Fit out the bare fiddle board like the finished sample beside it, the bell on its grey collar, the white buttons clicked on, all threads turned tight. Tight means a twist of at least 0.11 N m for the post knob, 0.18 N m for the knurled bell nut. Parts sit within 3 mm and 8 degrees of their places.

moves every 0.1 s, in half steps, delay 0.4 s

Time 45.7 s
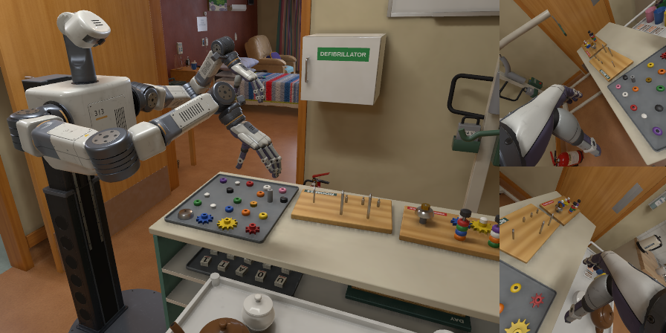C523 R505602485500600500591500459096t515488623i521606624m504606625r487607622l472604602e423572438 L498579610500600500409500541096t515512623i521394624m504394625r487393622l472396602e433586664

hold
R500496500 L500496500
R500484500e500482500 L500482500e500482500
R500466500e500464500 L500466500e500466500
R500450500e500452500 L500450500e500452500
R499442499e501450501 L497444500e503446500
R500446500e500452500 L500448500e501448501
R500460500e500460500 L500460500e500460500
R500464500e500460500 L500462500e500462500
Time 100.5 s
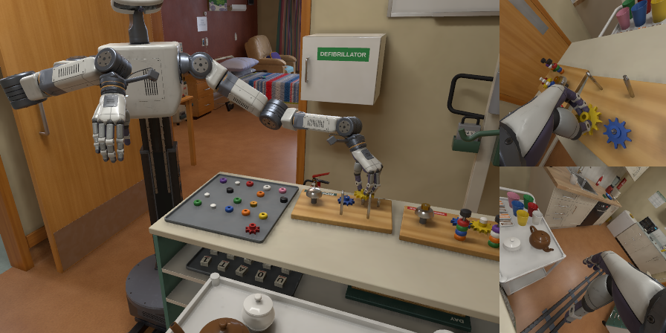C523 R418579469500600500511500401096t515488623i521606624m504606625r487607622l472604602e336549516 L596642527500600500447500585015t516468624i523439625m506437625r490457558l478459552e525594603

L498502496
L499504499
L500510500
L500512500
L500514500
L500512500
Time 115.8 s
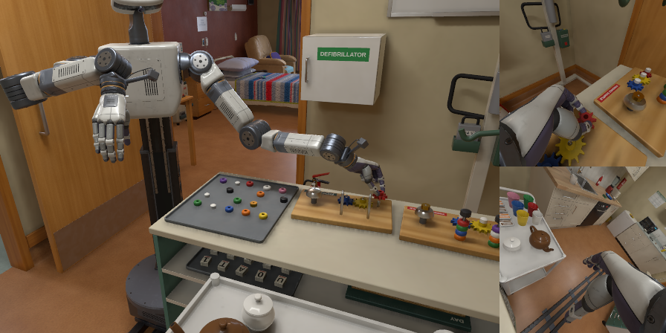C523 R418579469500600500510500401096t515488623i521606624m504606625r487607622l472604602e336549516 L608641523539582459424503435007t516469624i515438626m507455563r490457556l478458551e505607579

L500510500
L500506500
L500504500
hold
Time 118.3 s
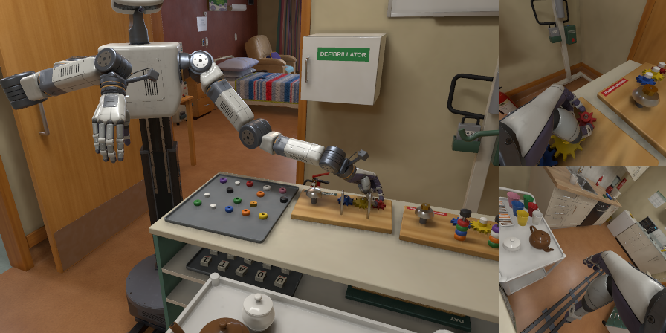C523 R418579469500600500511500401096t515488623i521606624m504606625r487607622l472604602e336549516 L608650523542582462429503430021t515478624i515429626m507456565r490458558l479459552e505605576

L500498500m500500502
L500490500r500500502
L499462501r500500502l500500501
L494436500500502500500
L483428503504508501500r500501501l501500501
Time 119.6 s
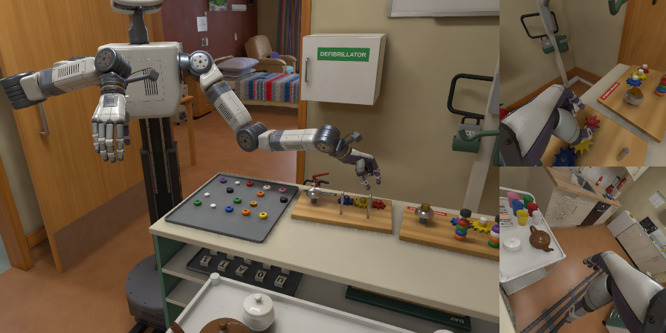C523 R418579469500600500511500401096t515488623i521606624m504606625r487607622l472604602e336549516 L601635524533587464418508443025t515481624i515425626m506457574r490460566l479461559e502610581

L459500506520534508500
L459500506520534508500
L459498506520536508500
L459498503520534508500
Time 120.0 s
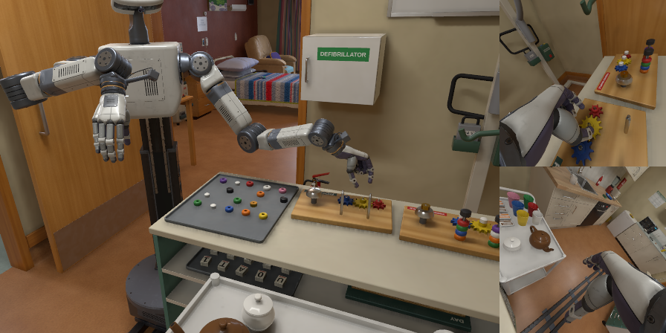C523 R418579469500600500511500401096t515488623i521606624m504606625r487607622l472604602e336549516 L593634526521593471407510466025t515481624i515425626m506457574r490460566l479461559e503614588

L459498503520534508500
L458500504520534508500
L461500504519534506500
L466502504517528505500
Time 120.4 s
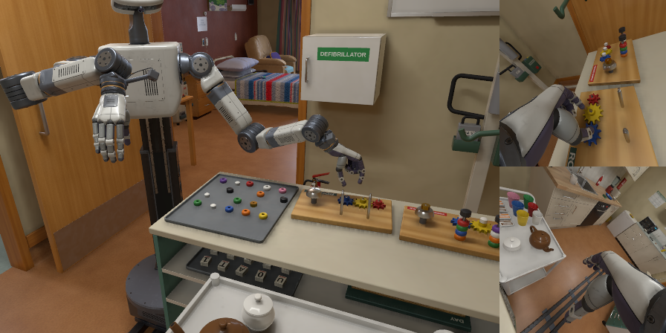C523 R418579469500600500511500401096t515488623i521606624m504606625r487607622l472604602e336549516 L584634527510598481401509491025t515481624i515425626m506457574r490460566l479461559e503615595

L473500502513522504500
L485500502507512504500
hold
hold
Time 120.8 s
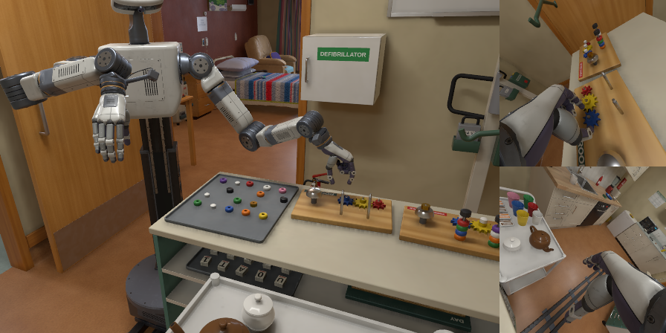C523 R418579469500600500511500401096t515488623i521606624m504606625r487607622l472604602e336549516 L575634528502600494401503516025t515481624i515425626m506457574r490460566l479461559e504615599

hold
hold
hold
Lt500504501i501496501m500500505
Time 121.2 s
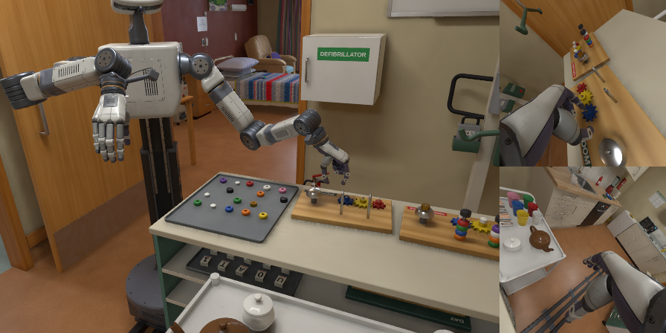C523 R418579469500600500510500401096t515488623i521606624m504606625r487607622l472604602e336549516 L572634529500600500404500526025t515481624i515425626m506457574r490460566l479461559e505615601

Lt500513502i501486502m499495523
Lt500523501i503477500m498473543
Lt500526498i506476497m500448544
Lt500519497i506483497m501448528
Li506491498m502462509
Lm501481500
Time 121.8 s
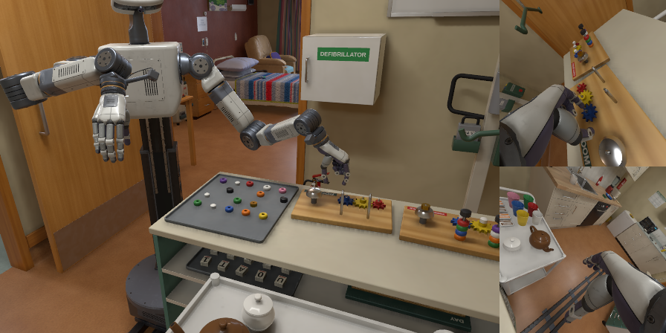C523 R418579469500600500511500401096t515488623i521606624m504606625r487607622l472604602e336549516 L572634529500600500403500526032t515485625i516420627m506457581r490460566l479461559e505615601

hold
L499496501t500495501i500506500m500506499
L490480502500506500500t500489501i500511500m500512500
L477466504500512500500t500485501i500511500m500512500
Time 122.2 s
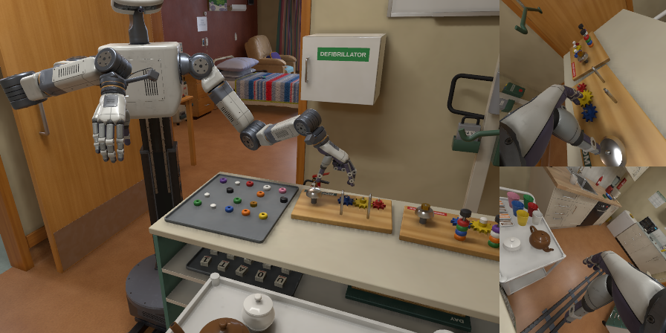C523 R418579469500600500511500401096t515488623i521606624m504606625r487607622l472604602e336549516 L572634529500600500403500526096t515511623i522394624m506402626r490460566l479461559e505615601

L461472507500522500500t500487500i500511500m500512500e501502531
L447490510500532500500t500489500i500512500m500512500
L437506512500538500500t500487500i500512500m500512500
L434512512500540500500t500487500i500511500m500512500
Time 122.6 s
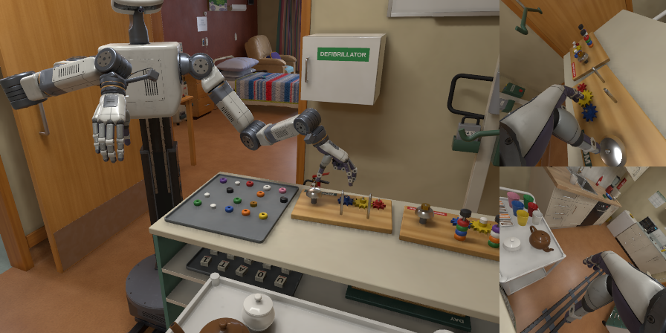C523 R418579469500600500511500401096t515488623i521606624m504606625r487607622l472604602e336549516 L571633529500600500404500527090t515507624i523403626m506401625r490460566l479461559e505615601

L431512512500540500500t500499500i500501500m500501500
L434510512500540500500t500496500i500503500m500502500r500500498l500500499
L432512511499540501500i500504500m500504500r500499500l500501500
L432512511499538501500i500505500m500505500
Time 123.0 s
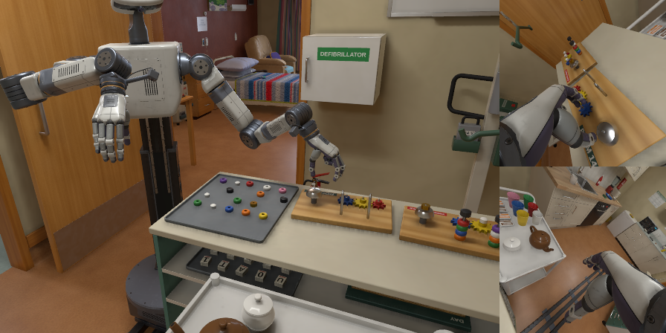C523 R418579469500600500511500401096t515488623i521606624m504606625r487607622l472604602e336549516 L561629531500600500411500546059t515491625i524418625m506416625r490460566l479461559e504617608

L433512514501538501500t500500499i500501500m501500500r500500501l500500501
L431512512501540501500t500495499i500503499m500502499r500500499l500500499
L432512511500540500500t500498500i500501500m500502500r500501500l500499500
L432512511499538501500t500497500i500503500r500500499
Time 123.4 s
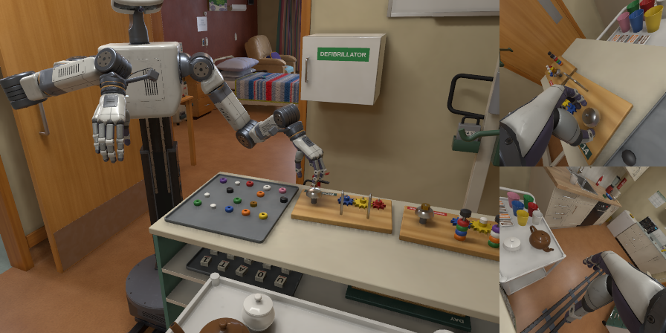C523 R418579469500600500511500401096t515488623i521606624m504606625r487607622l472604602e336549516 L547632533501600500428500569047t515484625i524423626m506421625r490460565l479461559e500619619

L433512514499538501500t500494500i500503500m500504500r500500497l500499498
L434512512499540501500t500501500i500499500m500500501r500500501l500500501
L432512511501540501500t500502500m500499500r500500501l500501501
L432510511501540501500
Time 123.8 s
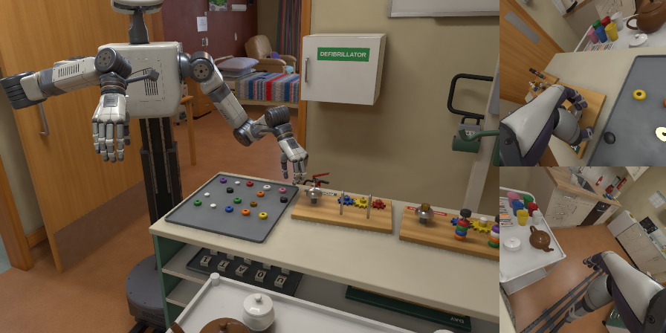C523 R418579469500600500511500401096t515488623i521606624m504606625r487607622l472604602e336549516 L533634536501600500449500586040t515480624i524427625m506425625r490460565l479461559e497620628

L434512512500538500500
L434512512500538500500
L431512512499540501500
L431510512500540503500
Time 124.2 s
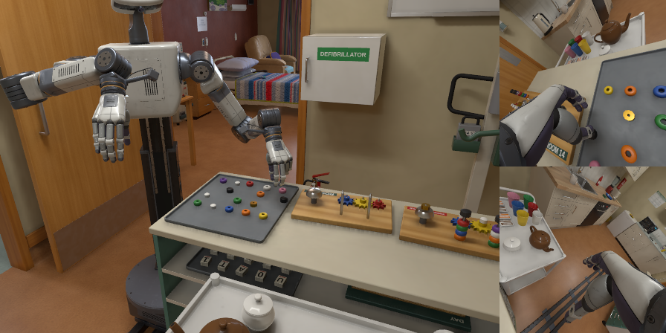C523 R418579469500600500511500401096t515488623i521606624m504606625r487607622l472604602e336549516 L519637538500600500475500597038t515479624i524427625m506426626r490460566l479461559e495619635

L434512512501538501500
L435512511500538500500
L441520511500538500500
L448528509499534501500
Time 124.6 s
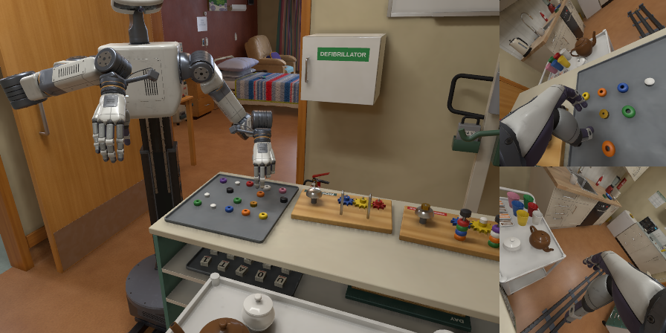C523 R418579469500600500510500401096t515488623i521606624m504606625r487607622l472604602e336549516 L505639541501600500503500600040t515481624i524426625m506426625r490460566l478461560e495617641

L465542506500522500500e489504506
L480550504
L493536502
L499516501
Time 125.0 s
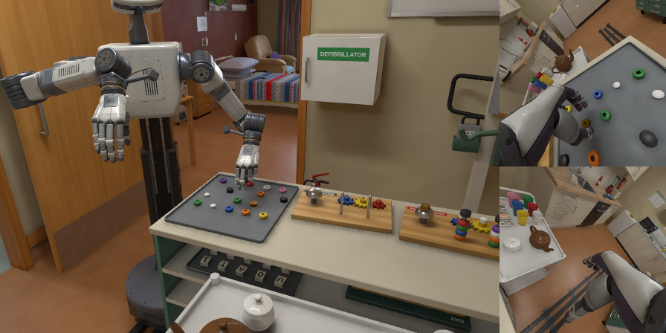C523 R418579469500600500511500401096t515488623i521606624m504606625r487607622l472604602e336549516 L492642543500600500530500596040t515481624i524426625m506426625r490460566l478461560e497614644

hold
hold
hold
L501514499
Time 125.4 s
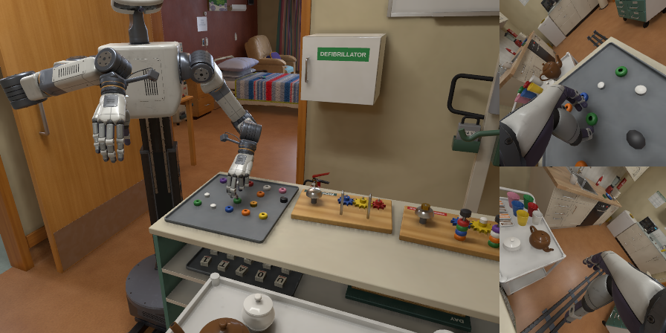C523 R418579469500600500511500401096t515488623i521606624m504606625r487607622l472604602e336549516 L487650544500600500539500592040t515481624i524426625m506426625r490460566l478461560e494615645

L501526499
L500532500
L500528500
L500520500
hold
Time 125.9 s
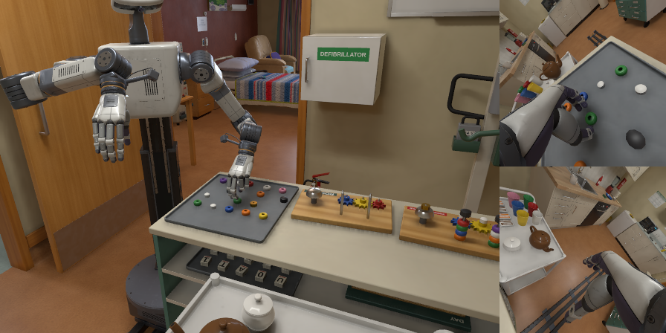C523 R418579469500600500511500401096t515488623i521606624m504606625r487607622l472604602e336549516 L487651544501600500539500592040t515481624i524426625m506425625r490460566l478461560e494615645

L500502500
hold
hold
Lt500488500i500512500m500512500
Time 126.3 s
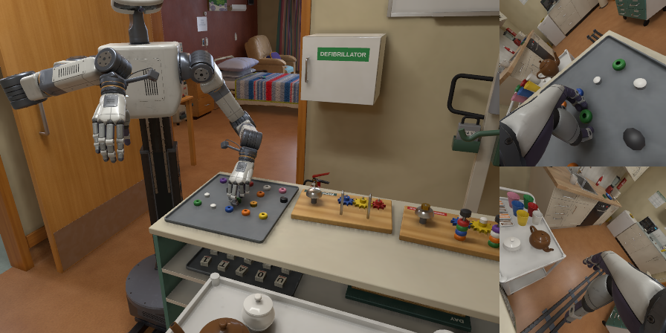C523 R418579469500600500511500401096t515488623i521606624m504606625r487607622l472604602e336549516 L487657544500600500539500592040t515481624i524426625m506426625r490460566l478461560e492616646

hold
Lt500489500i500511500m500511500
Lt500498499i500501499m500500499l500500499
Lt501493498i499502499m500501498r500500498l501499498
Lt501489497i499503498m500503498r500500497l501500497
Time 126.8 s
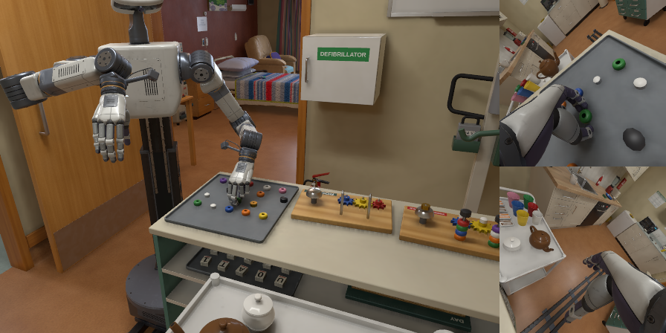C523 R418579469500600500510500401096t515488623i521606624m504606625r487607622l472604602e336549516 L487657544500600500539500592030t515476624i524431626m506431625r490460566l478461560e492616646

L504484498t501490498l501499497
L510452495t501490498i499506499m500505499r500500497
L531434488499490501500r500500497l500500498
L563440476499474501500m500506498l500500498e519500474
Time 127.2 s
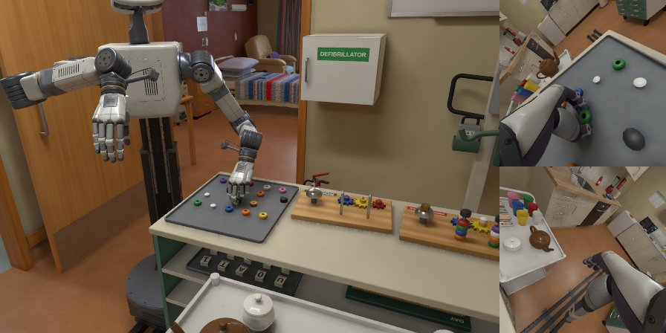C523 R418579469500600500511500401096t515488623i521606624m504606625r487607622l472604602e336549516 L487657544500600500539500592023t515472624i524434625m506434625r490460565l479461559e492616646

L589454466501464501500r500500497l500500498e517508461
L603464459501460501500
L607468458500460500500r500499497l500499498
L607468458501458499500
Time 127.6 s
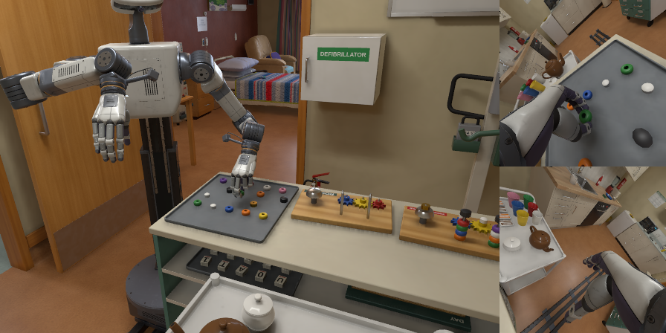C523 R418579469500600500511500401096t515488623i521606624m504606625r487607622l472604602e336549516 L492648542500600500534500594022t515472624i524435626m506434625r490460561l479460556e495615644

L607466458500458497500
L609466459500458497500r499499498l500499498
L609468459499460499500
L607466458500460500500
